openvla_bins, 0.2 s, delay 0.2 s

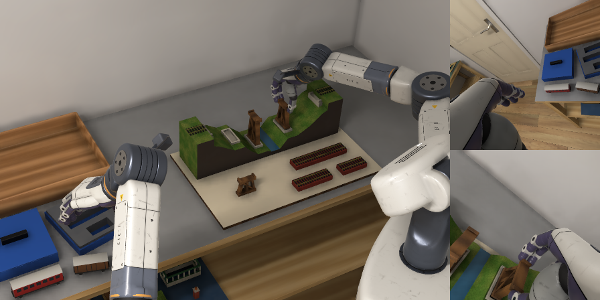R 167 -131 2096, -2 77 64, -47 -58 67, 43, tips 15 18 124, 24 76 125, 6 76 125, -10 43 56, -22 42 51. L -229 135 1393, -2 77 64, 88 32 -34, 96, tips 15 12 123, 21 -106 124, 4 -106 125, -13 -107 122, -28 -104 102. Base. Camera 1373, 3 -77 -64

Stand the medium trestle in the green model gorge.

128 130 129 128 128 128 75 128 128 128 128 128 128 128 128 128 128 128 128 128 128 128 128 128 128 128 128 128 255 128 128 128 128 128 128 128 128 128 128 128 128 128 128 128 128 128 128
